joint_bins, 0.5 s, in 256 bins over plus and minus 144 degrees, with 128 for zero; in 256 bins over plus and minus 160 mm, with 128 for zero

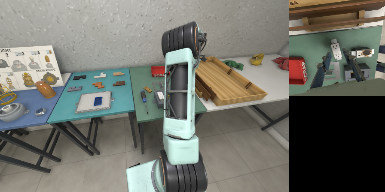R joints 11 41 -38 74 25 73 36, 513 -324 84, 0 0 -100, -100 -7 0, 48. Torso joints 262. Base. Camera -2 114 550, 68 -18 -71, -26 -97 0

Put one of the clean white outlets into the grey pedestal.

128 129 128 129 128 126 128 88 128 128 128 128
